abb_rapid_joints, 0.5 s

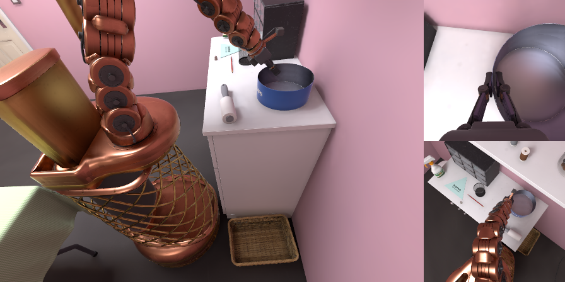R joints -28 9 -10 29 75 -1 138, 594 272 909, 62 12 -78, 17 -98 -1, 5. Torso joints 551. Camera 409 -482 1323, -12 67 -73, 99 3 -13
MoveAbsJ [-28.1,9.1,-10.2,29.4,75.3,-0.6,137.6], vmax, fine, tool0;
g_MoveTo 5.2;
Set_torso [551.5];

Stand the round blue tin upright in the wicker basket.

MoveAbsJ [-18.4,6.0,-25.5,27.8,77.6,7.4,154.4], vmax, fine, tool0;
g_MoveTo 1.3;
